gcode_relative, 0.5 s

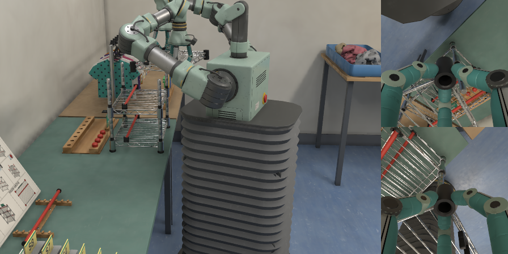R 519 -382 409, 0 0 -100, -83 -56 0, 20, tips 0 -18 145, 15 9 145, -16 9 145. L 297 -63 408, 0 0 -100, -7 100 0, 20, tips 0 18 146, 15 -8 145, -16 -9 145. Base. Camera -472 1675 850, 36 -87 -35, -92 -38 0

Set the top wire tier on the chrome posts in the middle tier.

T1 G91 G1 X0.7 Y0.0 Z-0.2 A0.0 B0.0 C0.0 S5.2
T2 G91 G1 X0.6 Y0.1 Z-0.1 A0.0 B0.0 C0.0 S5.4
M100 (base) 61.4 -81.8 14.6
